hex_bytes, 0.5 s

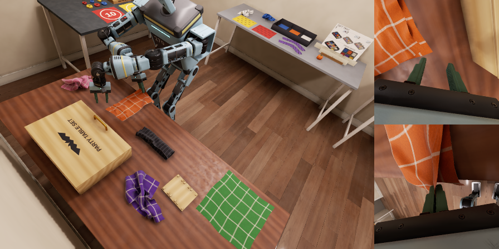R -128 989 1070, 36 84 -40, -68 54 51, 2. L -348 941 882, 0 99 -12, -96 -3 -26, 44. Base. Camera 1005, 15 76 63, 98 -19 0

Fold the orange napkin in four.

80287B7A4800800800BF3800800800800800800989800800800
